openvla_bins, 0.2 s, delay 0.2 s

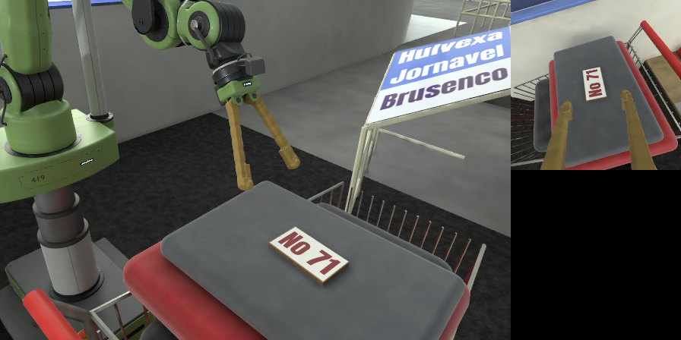R 25 4 643, 35 93 6, -73 31 -61, 96. Camera 1394, 5 -86 -51

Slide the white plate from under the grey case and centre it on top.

done
